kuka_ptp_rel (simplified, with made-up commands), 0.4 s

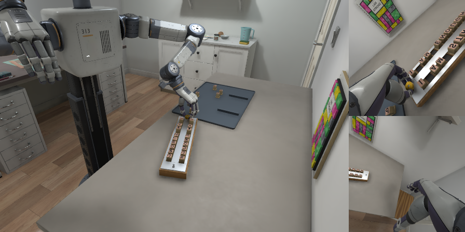R joints 98 74 -63 120 -97 93 -137, 469 -328 1261, 0 0 -100, 100 0 0, 96, tips 15 -12 123, 21 106 124, 4 106 125, -13 107 122, -28 104 102. L joints 77 54 -109 125 28 -77 103, 475 216 913, 0 0 -100, -96 -28 0, 18, tips 15 -31 124, 24 -64 125, 6 -63 125, -10 -43 56, -22 -42 51. Torso joints 771. Base. Camera 1046 -487 1434, -59 63 -50, 73 69 1

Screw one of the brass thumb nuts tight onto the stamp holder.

R: PTP_REL {A1 -0.08, A2 0.09, A3 -0.02, A4 0.03, A5 -0.02, A6 -0.11, A7 -0.04}
L: PTP_REL {A1 -0.36, A2 -1.28, A3 0.37, A4 -0.21, A5 0.55, A6 -2.95, A7 3.20}
L: GRIP(16.9)
L: SET_thumb({thumb_x -1.4, thumb_y 19.1, thumb_z 6.0})
L: SET_index({index_x 1.8, index_y -12.8, index_z 4.0})
L: SET_middle({middle_x 0.2, middle_y -8.6, middle_z 3.2})
